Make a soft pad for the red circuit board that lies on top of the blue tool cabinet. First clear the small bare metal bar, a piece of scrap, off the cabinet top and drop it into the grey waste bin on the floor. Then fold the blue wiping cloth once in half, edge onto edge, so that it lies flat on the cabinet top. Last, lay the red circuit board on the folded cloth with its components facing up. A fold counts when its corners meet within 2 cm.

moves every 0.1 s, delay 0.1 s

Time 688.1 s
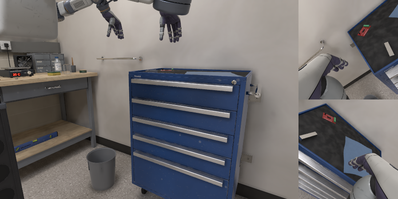C513 R522476471500600500555500584096t515488623i521606624m504606625r487607622l472604602e515458373 L451466529500600500445500416096t515512623i521394624m504394625r487393622l472396602e361431537

hold
B503500495
B510500483
B519500467
B528500451
B536502438
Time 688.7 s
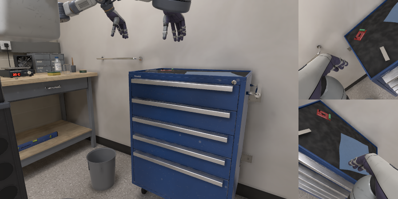C513 R530475463500600500562500579096t515488623i521606624m504606625r487607622l472604602e515458367 L465465528500600500438500421096t515512623i521394624m504394625r487393622l472396602e376431544

B540504432
B541505429
B539507431
B534508438
B527508450
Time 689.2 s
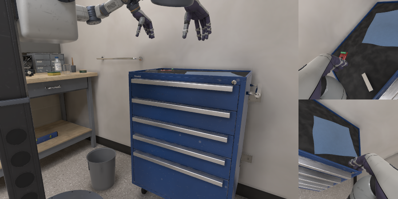C513 R549476445500600500578500563096t515488623i521606624m504606625r487607622l472604602e512458355 L499466522500600500422500437096t515512623i521394624m504394625r487393622l472396602e411431557

B519507464
B510504481
hold
hold
hold
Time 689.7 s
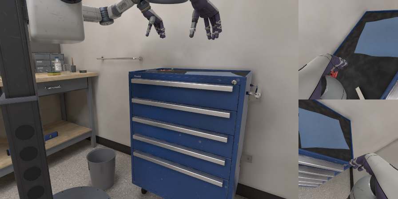C513 R553476437500600500583500556096t515488623i521606624m504606625r487607622l472604602e508458350 L511466519500600500417500444096t515512623i521394624m504394625r487393622l472396602e431431562

hold
hold
hold
hold
hold
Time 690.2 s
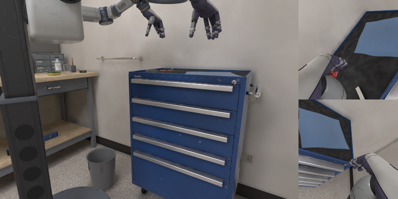C513 R553476437500600500583500556096t515488623i521606624m504606625r487607622l472604602e508458350 L511466519500600500417500444096t515512623i521394624m504394625r487393622l472396602e430431562

L499500500500501500500t500499500i500501500m500501500r500501500l500501500
L499504502500505500500t500489501i500512501m500512500r500512500l500509505
L499509504500509500500i500513501l500508504
L498515506500515500500t500485501i500513501m500512500r500512500
L497518507500519500500t500487500i500512500m500512500r500512500l501510504
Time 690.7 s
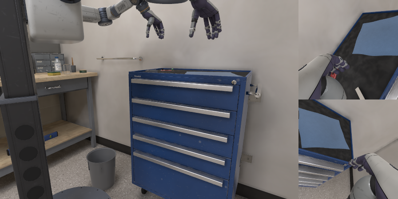C513 R553476437500600500583500556096t515488623i521606624m504606625r487607622l472604602e508458350 L510469520500600500411500453079t515500624i521408625m504406625r488405622l472405607e427434564

L497519508500521500500t500487500i500512500m500512500r500512500l500513502
L497519508500521500500t500488500i500510500m500512500r500512500l500513501
L497519508500521500500t500488500i500511500m500512500r500512500l500510500
L497520508500521500500t500501500i500501500m500501500r500506500l500503499
L497520508499521499500t500492499i500505499m500502499r500506500l500503500
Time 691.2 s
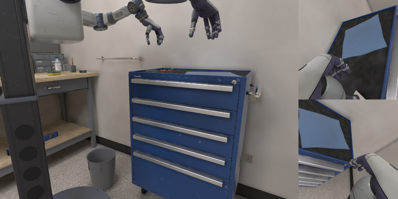C513 R553476437500600500583500556096t515488623i521606624m504606625r487607622l472604602e508458350 L509478524499600501401500487045t515483624i521424626m504423625r488423622l473421609e418441569

L497520508499521500500t500498500i500504500m500505500r500504500l500504500e484509506
L497519508500520500500m500505500
L497519508500521500500t500498500m500504500
L497520507500521500500t500492499i500504499
L497520508500521500500t501481496i500509498m500504499
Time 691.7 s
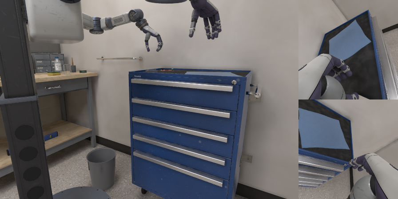C513 R553476437500600500583500556096t515488623i521606624m504606625r487607622l472604602e508458350 L507487527500600500402500522037t515479624i521428625m504426625r488427622l473425609e411446572

L497519508500521499500t500497500i500502500m500501500
L497519508500521499500t500505501i500497500m500501500
L497519508500521500500i500494501
L497519508500521500500
L497520507500521500500
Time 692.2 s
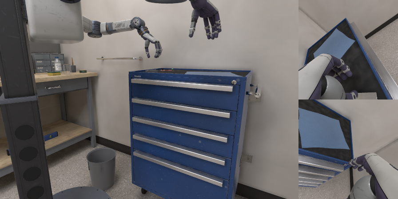C513 R553476437500600500583500556096t515488623i521606624m504606625r487607622l472604602e508458350 L506496531500600500414500551034t515477624i521428625m504428625r488427622l473425609e410450572

L497519507500521500500
L498518507500519500500
L498515507500517500500
L498512505500513500500
L499508503500509500500
